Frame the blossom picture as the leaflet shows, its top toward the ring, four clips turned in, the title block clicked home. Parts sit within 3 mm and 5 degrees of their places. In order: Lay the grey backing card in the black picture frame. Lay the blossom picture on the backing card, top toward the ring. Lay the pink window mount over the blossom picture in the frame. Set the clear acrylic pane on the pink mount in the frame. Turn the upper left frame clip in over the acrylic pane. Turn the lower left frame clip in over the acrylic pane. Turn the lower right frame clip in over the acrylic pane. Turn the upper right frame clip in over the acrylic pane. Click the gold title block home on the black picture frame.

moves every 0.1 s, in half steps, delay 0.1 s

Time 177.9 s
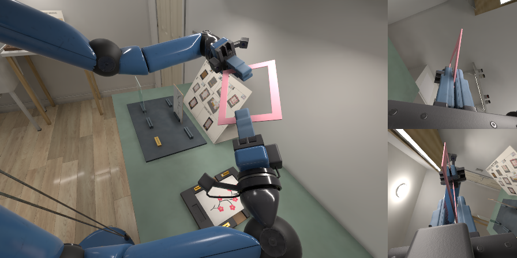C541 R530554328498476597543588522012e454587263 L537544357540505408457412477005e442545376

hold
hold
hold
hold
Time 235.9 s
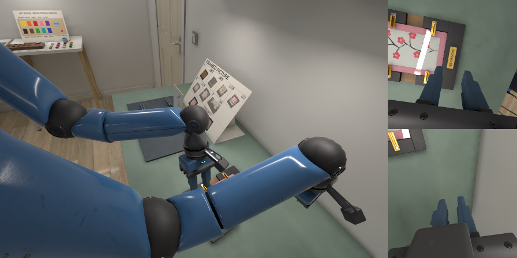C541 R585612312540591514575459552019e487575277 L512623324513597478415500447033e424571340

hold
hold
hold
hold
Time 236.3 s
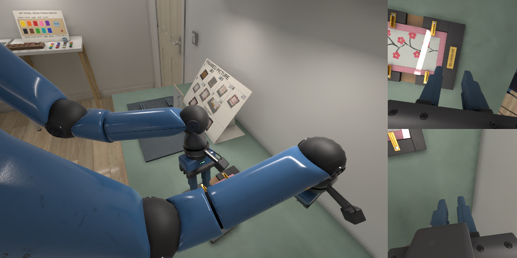C541 R585612312540591514575459552019e487575277 L512623324513597478415500447033e424571340

hold
hold
hold
hold
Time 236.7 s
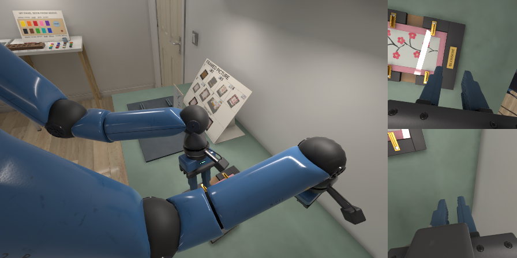C541 R585612312540591514575459552019e487575277 L512623324513597478415500447033e424571340

done
